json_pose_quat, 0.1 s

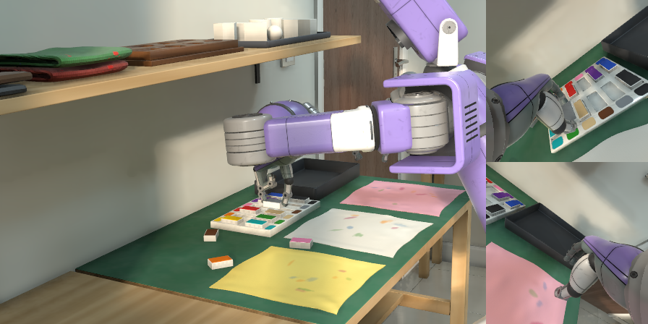R 434 -373 87, 0 0 -100, 100 5 0, 61, tips 15 9 125, 24 85 125, 6 85 125, -10 40 66. L 498 39 62, 0 0 -100, -100 -2 0, 26, tips 14 -19 124, 15 -75 125, 6 -45 63, -10 -43 56. Base. Camera -379 1435 544, 55 -80 -23, -83 -56 -3
{"right": {"position": [0.434, -0.373, 0.087], "rotation": [0.000, -0.690, -0.723, 0.002], "gripper": 0.061, "thumb": [0.015, 0.009, 0.125], "index": [0.024, 0.085, 0.125], "middle": [0.006, 0.085, 0.125], "ring": [-0.010, 0.040, 0.066]}, "left": {"position": [0.498, 0.039, 0.062], "rotation": [0.002, 0.713, -0.701, -0.002], "gripper": 0.026, "thumb": [0.014, -0.019, 0.124], "index": [0.015, -0.075, 0.125], "middle": [0.006, -0.045, 0.063], "ring": [-0.010, -0.043, 0.056]}, "base": [0.000, 0.000, 0.000]}

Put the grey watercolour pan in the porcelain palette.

{"right": {"rotation": [0.000, -0.690, -0.724, 0.001], "thumb": [0.015, 0.008, 0.125], "ring": [-0.010, 0.040, 0.065]}, "left": {"position": [0.506, -0.010, 0.060], "rotation": [0.000, 0.718, -0.696, 0.000], "gripper": 0.011, "thumb": [0.015, -0.030, 0.122], "index": [0.016, -0.063, 0.123], "ring": [-0.010, -0.042, 0.056]}}
